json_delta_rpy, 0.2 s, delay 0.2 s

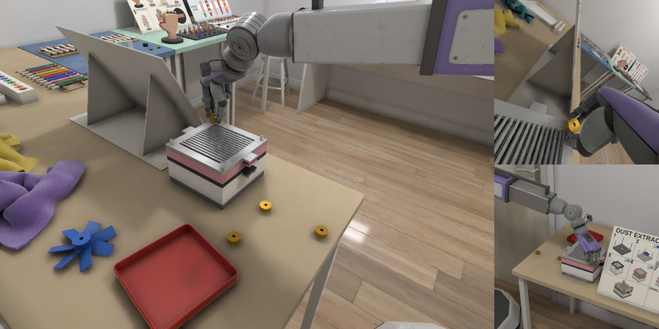R 797 -26 881, -1 1 -100, 91 -41 -1, 21, tips 16 28 122, 24 63 123, 5 64 123, -8 28 67, -17 30 58. Base. Camera 391 517 1216, 40 -71 -58, -85 -52 5

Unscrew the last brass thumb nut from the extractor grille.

{"arm": {"position": {"x": 0.5, "y": 0.5, "z": -0.4}, "rotation": {"roll": 0.0, "pitch": -0.1, "yaw": -16.6}, "grip": 0.36, "thumb": {"thumb_x": -1.0, "thumb_y": 1.6, "thumb_z": 0.1}, "index": {"index_x": 0.5, "index_y": 4.0, "index_z": -0.7}, "middle": {"middle_x": 1.0, "middle_y": 1.7, "middle_z": 0.7}, "ring": {"ring_x": 0.0, "ring_y": 0.0, "ring_z": 3.4}, "little": {"little_x": 0.0, "little_y": 0.9, "little_z": 5.3}}}
